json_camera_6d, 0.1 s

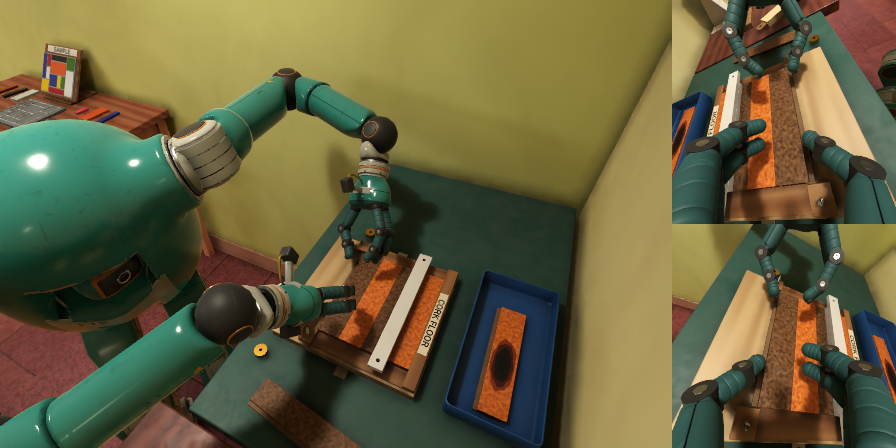R -7 127 649, 53 9 85, 85 -13 -51, 39, tips 0 -29 145, 12 27 146, -12 27 146. L 47 55 725, -16 98 -9, -71 -6 70, 39, tips 0 28 145, 12 -27 146, -12 -28 146. Base. Camera 585, -5 -74 -68
{"right": {"position": [-0.007, 0.127, 0.649], "rotation": [-0.065, -0.987, 0.144, 0.848, -0.131, -0.513], "gripper": 0.039, "thumb": [0.000, -0.029, 0.145], "index": [0.012, 0.027, 0.146], "middle": [-0.012, 0.027, 0.146]}, "left": {"position": [0.047, 0.055, 0.725], "rotation": [-0.683, -0.174, -0.709, -0.712, -0.057, 0.700], "gripper": 0.039, "thumb": [0.000, 0.028, 0.145], "index": [0.012, -0.027, 0.146], "middle": [-0.012, -0.028, 0.146]}, "base": [0.000, 0.000, 0.000]}

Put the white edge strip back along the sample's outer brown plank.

{"right": {"position": [0.004, 0.131, 0.631], "rotation": [-0.032, -0.993, 0.115, 0.850, -0.088, -0.519], "gripper": 0.038, "thumb": [0.000, -0.029, 0.145], "index": [0.012, 0.027, 0.147], "middle": [-0.012, 0.027, 0.146]}, "left": {"position": [0.066, 0.050, 0.718], "rotation": [-0.655, -0.161, -0.739, -0.738, -0.072, 0.670], "gripper": 0.039, "thumb": [0.000, 0.028, 0.145], "index": [0.012, -0.027, 0.146], "middle": [-0.012, -0.027, 0.146]}, "base": [0.000, 0.000, 0.000]}
